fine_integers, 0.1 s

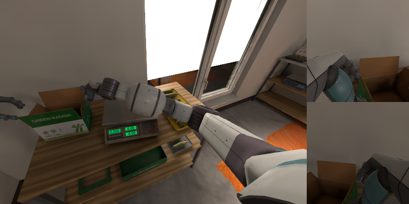R 821 91 228, 28 58 -76, 96 -13 25, 57, tips 21 19 153, 30 97 155, 6 97 154. L 867 435 218, 7 -63 -77, -97 14 -20, 57, tips 21 -19 153, 30 -97 155, 6 -96 154. Base. Head -24 39. Camera 157 -35 654, 71 -32 -63, -41 -91 0
82148,9061,22779,-19787,-18956,-9355,5708,2134,1931,15339,2972,9650,15468,594,9706,15421,86681,43537,21820,16652,-20673,8025,5684,2131,-1912,15297,2969,-9651,15477,599,-9620,15430,0,0,0,-4205,6869

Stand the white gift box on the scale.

81673,9355,21859,-19999,-18474,-8806,5721,2148,1933,15348,2965,9668,15497,595,9669,15422,86673,43527,21760,16646,-20681,8053,5704,2086,-1873,15360,2966,-9584,15494,598,-9642,15435,3,5,0,-4181,6844
